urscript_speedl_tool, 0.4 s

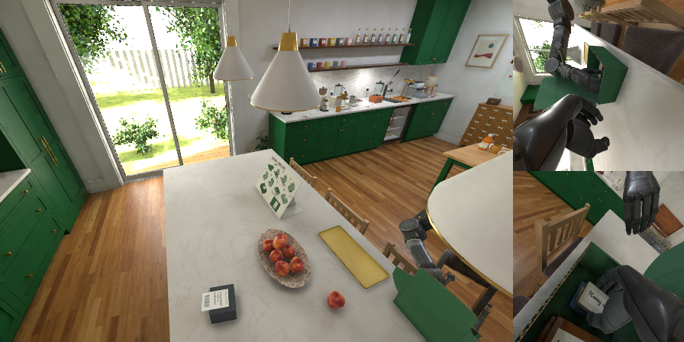R 736 1011 409, 1 100 1, 34 0 -94, 43, tips 15 18 124, 21 76 126, 4 75 125, -13 74 122, -28 71 109. L 816 918 219, -67 69 -27, 37 0 -93, 31, tips 15 -24 125, 21 -70 126, 4 -70 125, -13 -70 122, -27 -72 109. Base. Camera 1042, -1 53 85, 100 1 0

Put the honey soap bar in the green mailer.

speedl(in_tool([0.001, 0.001, 0.001, 0.00, 0.00, 0.00]), a=5) # right
rq_move(136) # right
set_thumb([0.000, -0.059, 0.012]) # right
set_index([0.001, 0.035, 0.005]) # right
set_middle([0.001, 0.022, 0.003]) # right
set_ring([0.000, 0.012, 0.002]) # right
set_little([0.000, 0.004, 0.000]) # right
speedl(in_tool([0.000, 0.000, 0.000, 0.00, 0.00, 0.00]), a=5) # left
rq_move(173) # left
set_thumb([0.000, 0.000, 0.000]) # left
set_index([0.000, 0.000, 0.000]) # left
set_middle([0.000, 0.000, 0.000]) # left
set_ring([0.000, 0.000, 0.000]) # left
set_little([0.000, 0.000, 0.000]) # left
set_base([0.000, 0.000, 0.000])
